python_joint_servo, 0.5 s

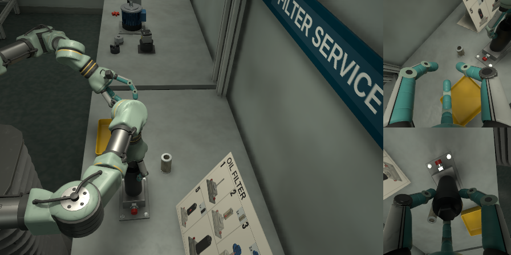R joints 89 9 -84 82 -131 117 89, 524 10 153, 0 0 -100, -56 83 0, 51, tips 0 -33 146, 29 18 146, -29 16 146. L joints 73 63 -60 133 -146 84 -67, 524 230 255, 71 -29 -64, -37 -93 0, 41, tips 0 29 146, 25 -15 146, -25 -15 146. Torso joints 349. Base. Camera 521 -607 931, 20 70 -68, 98 -19 10
right.servo_j([1.548, 0.163, -1.471, 1.425, -2.295, 2.043, 1.547])
right.gripper.move(0.051)
right.move_thumb(0.000, -0.033, 0.146)
right.move_index(0.029, 0.018, 0.146)
right.move_middle(-0.029, 0.016, 0.146)
left.servo_j([1.266, 1.105, -1.043, 2.320, -2.548, 1.460, -1.161])
left.gripper.move(0.041)
left.move_thumb(0.000, 0.029, 0.146)
left.move_index(0.025, -0.015, 0.146)
left.move_middle(-0.025, -0.015, 0.146)
torso.move(0.349)
base.move(0.000, 0.000, 0.000)

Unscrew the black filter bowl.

right.servo_j([1.648, 0.166, -1.628, 1.426, -2.081, 1.862, 0.411])
right.gripper.move(0.036)
right.move_thumb(0.000, -0.012, 0.138)
right.move_index(0.004, 0.000, 0.133)
right.move_middle(-0.001, 0.002, 0.132)
left.servo_j([1.266, 1.104, -1.044, 2.320, -2.550, 1.461, -1.161])
left.gripper.move(0.042)
left.move_index(0.025, -0.015, 0.147)
left.move_middle(-0.025, -0.015, 0.147)
base.move(0.000, 0.000, -0.001)
